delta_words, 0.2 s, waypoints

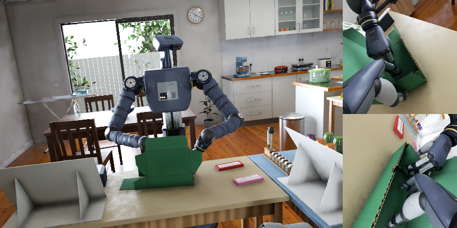R -78 645 1374, -1 96 -28, 99 -2 -11, 58, tips 9 -5 125, 13 93 127, 7 45 64, -11 43 57, -22 42 51. L 43 623 1383, -1 100 -4, 100 1 1, 29, tips 15 -27 124, 24 -70 125, 7 -71 124, -10 -44 56, -22 -42 52. Base. Camera 659, -2 21 98, 100 9 0

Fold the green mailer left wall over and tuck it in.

R left 3 down 20 near 3 tipaway 1 close 15t505505502i502499500m500500500r500500500l500500500 L right 11 down 7 near 3 tipaway 1 tipright 1 close 15t501489498i499507499m500506499r499501501l501501501 B500500500
